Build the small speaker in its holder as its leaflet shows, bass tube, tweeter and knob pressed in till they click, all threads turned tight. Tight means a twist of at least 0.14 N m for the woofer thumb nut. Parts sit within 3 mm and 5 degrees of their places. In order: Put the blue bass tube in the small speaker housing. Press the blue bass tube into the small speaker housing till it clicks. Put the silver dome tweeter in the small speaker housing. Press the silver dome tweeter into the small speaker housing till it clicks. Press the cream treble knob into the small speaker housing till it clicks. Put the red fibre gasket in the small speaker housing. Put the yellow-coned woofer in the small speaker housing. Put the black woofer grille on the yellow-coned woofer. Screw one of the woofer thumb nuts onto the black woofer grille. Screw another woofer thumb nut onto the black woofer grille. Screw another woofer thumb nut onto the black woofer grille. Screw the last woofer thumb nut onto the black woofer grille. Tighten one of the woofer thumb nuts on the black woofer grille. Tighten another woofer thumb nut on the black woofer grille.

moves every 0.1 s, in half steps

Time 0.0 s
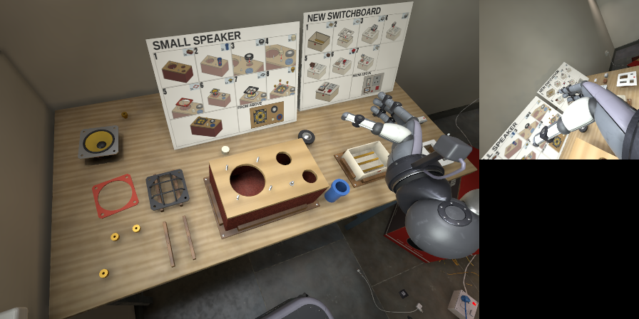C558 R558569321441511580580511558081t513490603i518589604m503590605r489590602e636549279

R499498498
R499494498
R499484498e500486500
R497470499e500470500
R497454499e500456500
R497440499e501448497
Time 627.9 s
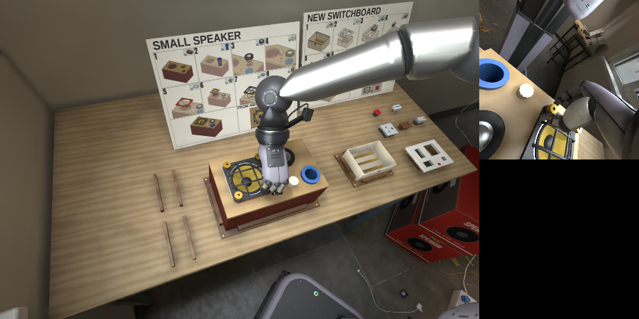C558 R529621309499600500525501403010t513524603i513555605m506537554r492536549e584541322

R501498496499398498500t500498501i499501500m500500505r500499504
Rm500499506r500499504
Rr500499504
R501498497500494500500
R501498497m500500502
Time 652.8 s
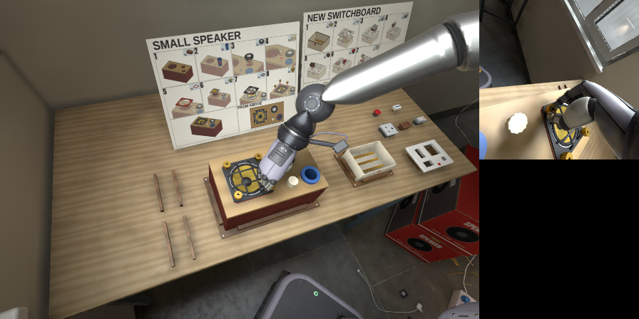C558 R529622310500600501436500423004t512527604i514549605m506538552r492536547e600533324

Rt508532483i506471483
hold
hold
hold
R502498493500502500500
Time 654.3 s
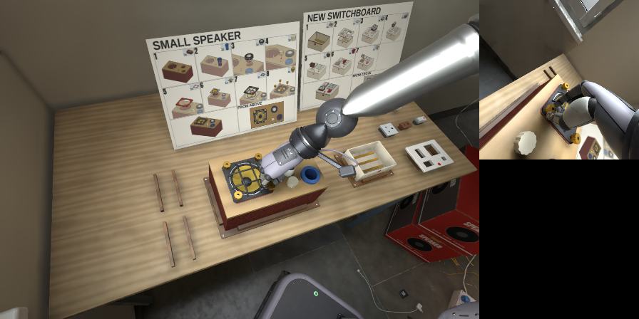C558 R529622310500600500407500463004t513527604i513549605m506538552r492536547e603526320

R502498493500508500500
hold
hold
hold
R501498491500514500500
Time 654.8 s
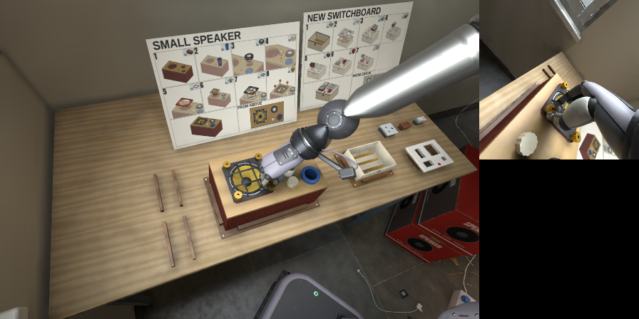C558 R529622310499600500406499465004t513527604i513549605m506538552r492536547e603526320

R501498491500528500500
R502498489500540500500
R501498491500544500500
R501498491500546500500
R501498491500546500500
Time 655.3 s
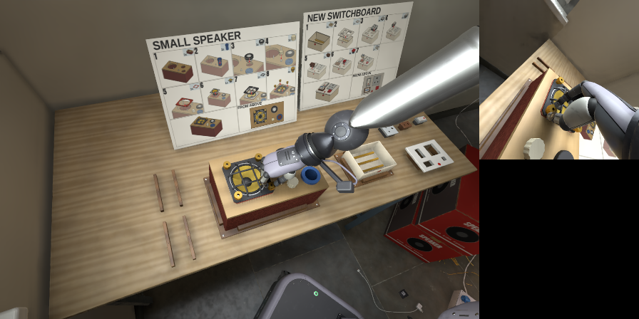C558 R529622310499600500400499492004t511527604i513549605m506538552r492536547e600522316

R501498491500548500500
R501498491499544498500
R499498492502532499500t511532483
hold
R500498494500508500500
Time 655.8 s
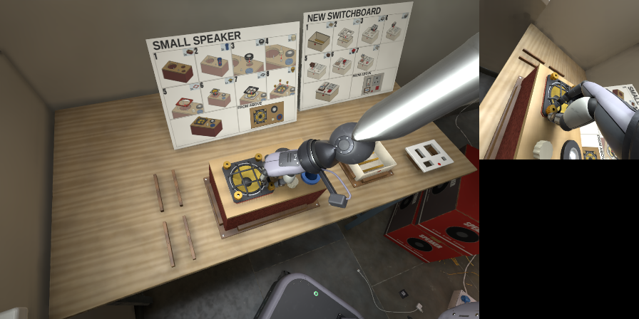C558 R529622310499600500401499516004t510527604i513549605m506538552r492536547e596518310

hold
hold
R499498496
hold
hold
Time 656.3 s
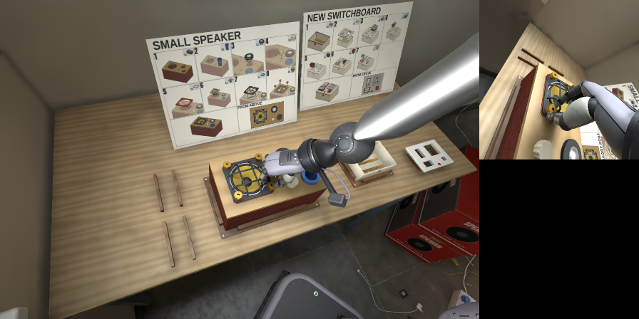C558 R529622310500600500401500517004t512527604i513549605m506538552r492536547e596518310

hold
Rt509528486i505475487
Rt504513496i502489496
Rt500499500i500501500
Rt500498500i500502500
Rt500498500i499503500
Rt501497500i500503500
Rt501497500i499504500m500499504r500499503
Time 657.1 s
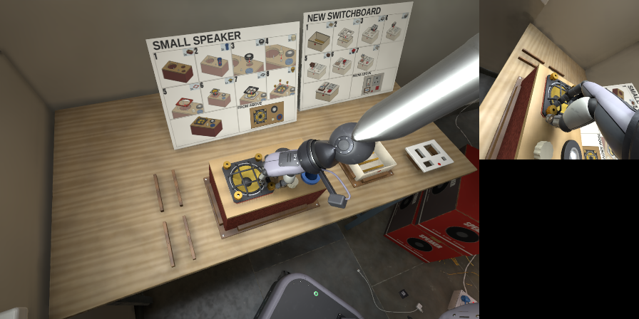C558 R529622310500600500401500517010t511523604i513553605m506538552r492536547e596518310

Rt501498500i500503500m500499503r500499504
Ri500502500m500499506r500499504
R501500496t501500500i500501500m500500504r500499504
Rr500499504
R500500494t500501500m500500504
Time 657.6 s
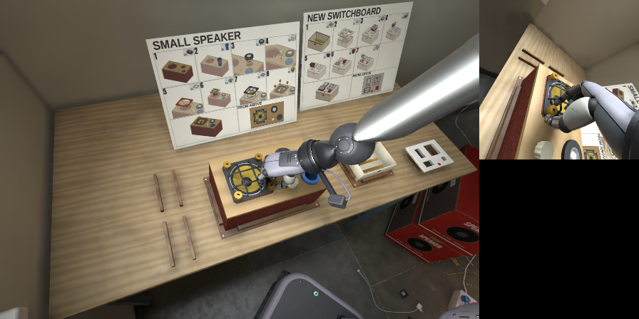C558 R529622310500600500401500517013t513521604i513556605m506537558r492535553e596518310

Rr500499502
R499498496
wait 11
Rt500501500i500499500
Rt500504500i500496500
hold
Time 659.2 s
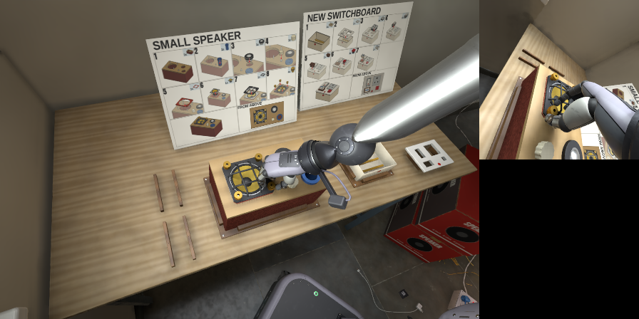C558 R529622309500600500401500517010t513523604i513555605m506536562r492534555e596518310

Rt500504500i500496500
Rt500499500i500496500
Ri500497500
Rt501510497i502491497
Rt502523492i504480491m500500498r500500498
Rt504533485i506471483m500500497
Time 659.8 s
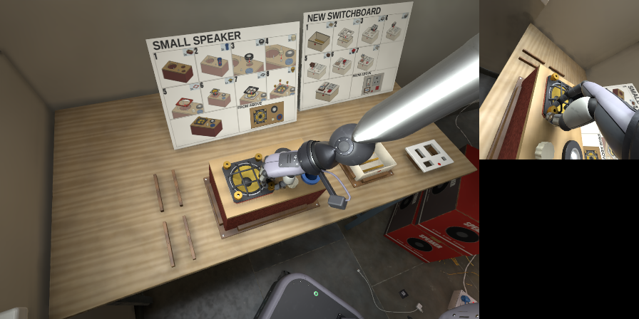C558 R529622309500600500401500517005t513526604i515549605m506537561r492534554e596518310

Rt504532484i505471483r500500497
Rt504529487i504474486m500500497
Rt504531485i505472484r500500498
Rm500500497r500500498
Rt505532484r500500498
Rm500500497r500500498
Rt503522491i504480491m500500499
Rt501505499i501495499m500500501r500500501
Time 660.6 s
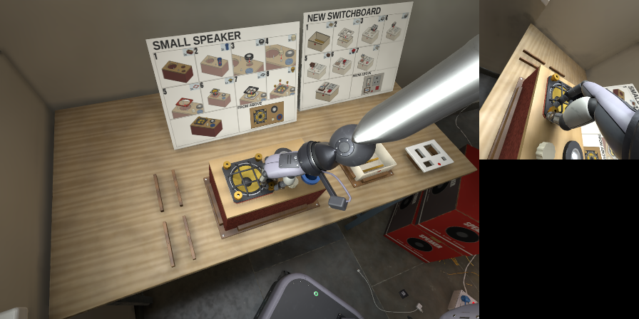C558 R529622309500600500401500516004t513527604i513549604m506537555r492534549e596518310

Rt500499500i500501500
Rt500498500i500502500
Rt500497499i500502499
hold
Rt500499500i500501500
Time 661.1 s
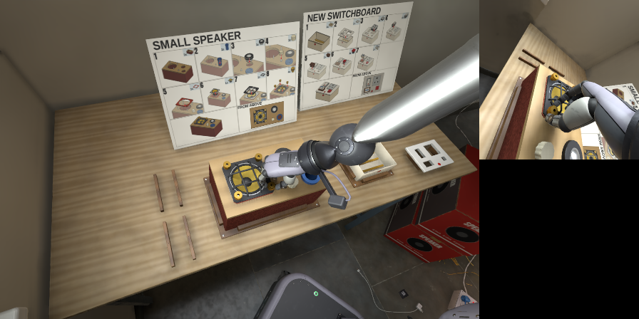C558 R529622309500600500401500517009t513523604i513553604m506537556r492534551e596518310

hold
Rt500499500m500500501r500500501
R499500498i500501500m500500502r500500503
R500500500t500500501i499502500m499501503r500500503
Rm499501503r500500503
R500498500m500500502
Rm500500502
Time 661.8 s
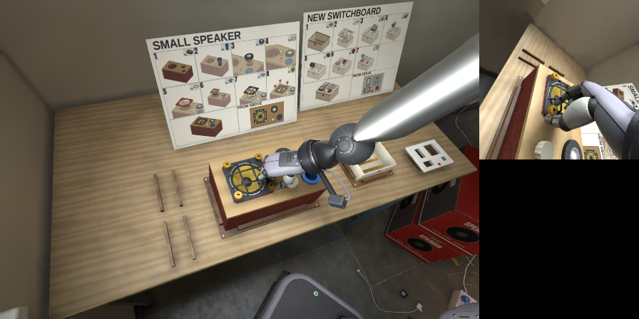C558 R529622310500600500401500517012t512522605i513556605m505537560r492534555e596518310

Rr500500501
Rm500500502
Rt500503500
Rt500507500i500497501
hold
Rt500501499i500495500
Ri501493500
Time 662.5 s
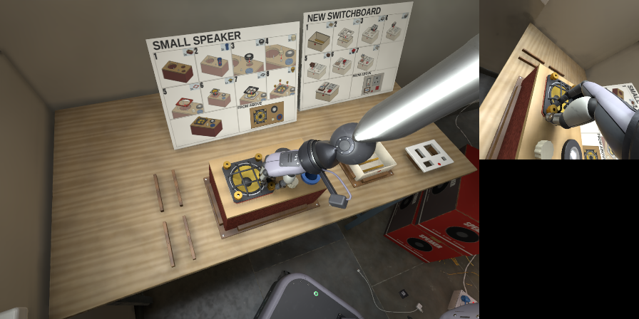C558 R530622310500600500401500517008t512525605i513553606m505537562r492534555e596518310

Rt501514496i502489497r500500499
Rt503527490i504479490m500500497r500500498
Rt505538482i506470482r500500497
Rt505537481i506470482
Rt507535482m500500497r500500498
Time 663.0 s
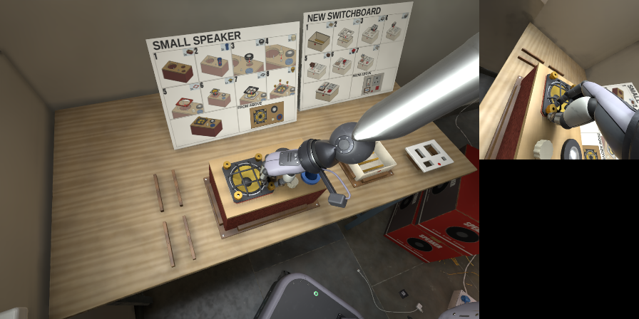C558 R530622310500600500401500517003t510528604i514550605m505537559r492534553e596518310

R498498494501498497500r500500498
Rm500500497r500500498
hold
R498498494500500500500t509534482m500500498r500500498
hold
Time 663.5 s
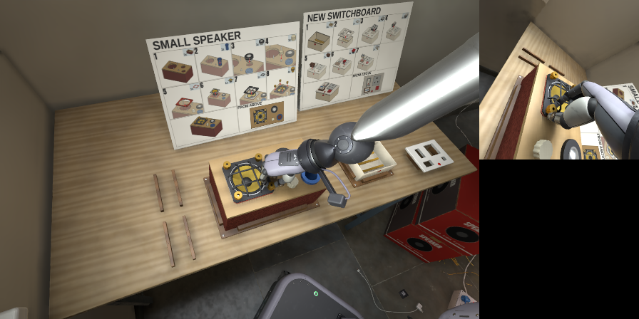C558 R530622310500600500401500516003t510528604i513550605m506537555r492534550e595517309

Ri506471483m500500498r500501498
R499498496
hold
Rm500501498r500501499
R499498496
Rt507527488i504477489m500500499
Rt502510497i501492497m500499501
Rt500499500i500501500r500499501
Rt500498500i500502500
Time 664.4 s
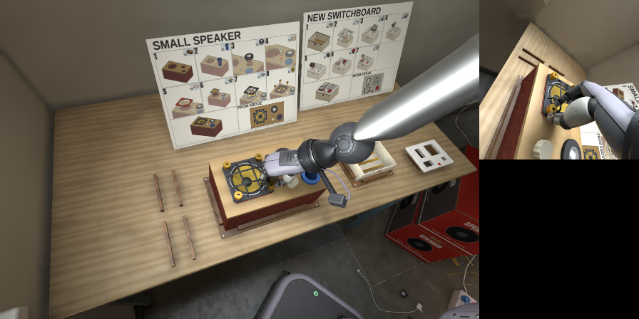C558 R530622310500600500401500516006t510526605i513552605m506537553r492535548e596517310

Rt500497500i500503500
Rt500497500i499503500
Rt501496500i499504500m500500504r500500503
Rt502498500i500502500m500498504r500499505
Ri500501500m500500506
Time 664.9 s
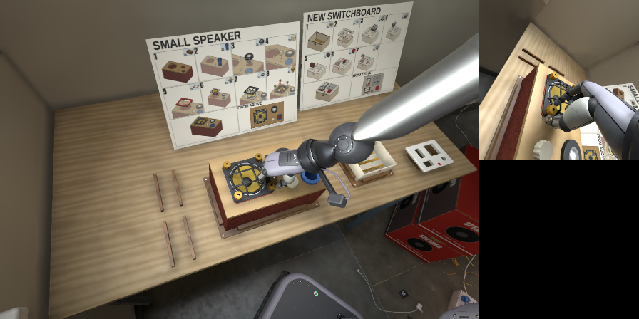C558 R529622310500600500401500516012t511521605i513556605m506536557r492534552e596517310

Rr500500504
R499500498500498500500t501501500
R499500496500490500500m500500502
R498498494500478500500
R500498494500470500500m499500502
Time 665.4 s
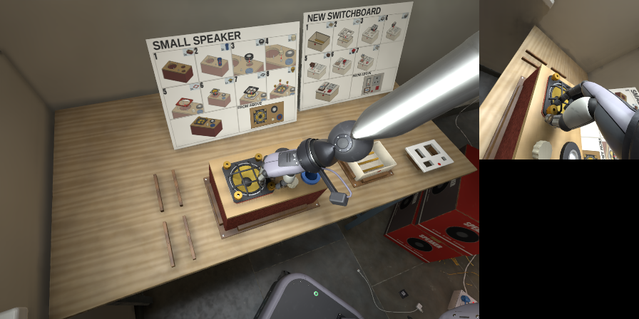C558 R529622310500600500400500509011t512522605i513556605m506536561r492534555e596518311

R499498496500470500500
R499498498500478500500
hold
hold
hold
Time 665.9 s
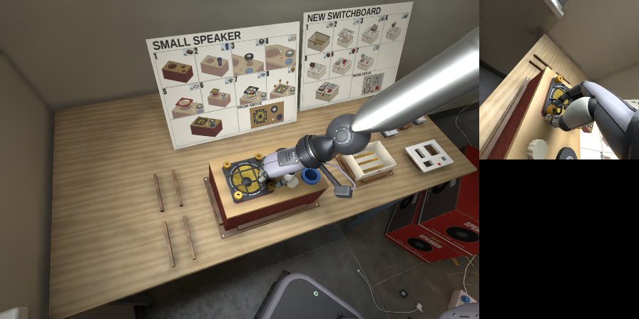C558 R529622310500600500400500497011t512522605i513555605m505536562r492534555e599520314

hold
hold
R499500496
hold
hold
R501498496
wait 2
R499498496
R499498496
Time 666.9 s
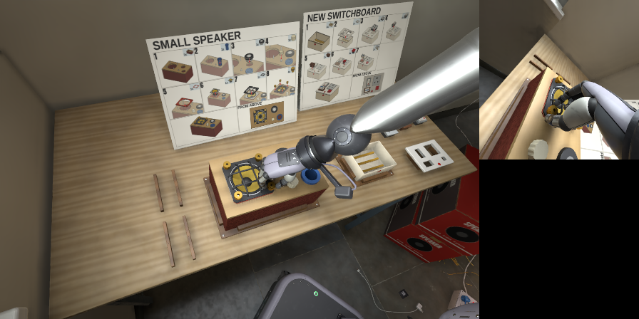C558 R529622309500600500400500497011t512522605i513555605m505536562r492534555e599520313

hold
hold
R499500498
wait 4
R499498498
Rt500502500i499500500
Rt500506500i500496500
hold
Rt500501500i500496500
Rt500504499i500499500
